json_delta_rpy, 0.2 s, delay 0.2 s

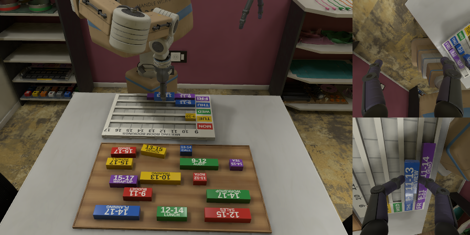R 208 -134 69, -10 12 -99, -63 76 16, 24, tips 0 -20 146, 0 20 146. L 337 240 292, 0 0 -100, 0 -100 0, 126, tips 0 75 146, 0 -74 147. Base. Camera 822 -764 661, -51 59 -63, 75 66 0

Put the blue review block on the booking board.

{"right": {"position": {"x": -1.8, "y": -1.1, "z": 0.3}, "grip": 0.07}, "left": {"position": {"x": -2.3, "y": -1.4, "z": 1.1}}}
